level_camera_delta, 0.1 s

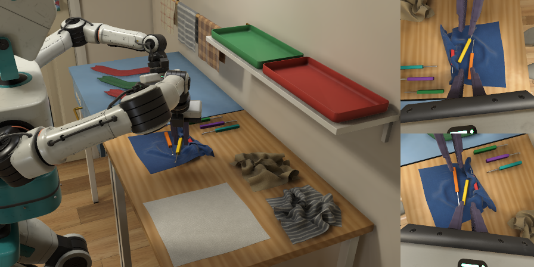R -57 712 1199, 1 92 40, 100 1 -5, 19. L -103 715 1320, 16 93 -34, -88 -2 -47, 19. Base. Camera 1554, 0 50 87, 100 0 0

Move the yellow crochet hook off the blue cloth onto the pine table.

R492505512504503500500 L498505489498512498500 B500500500
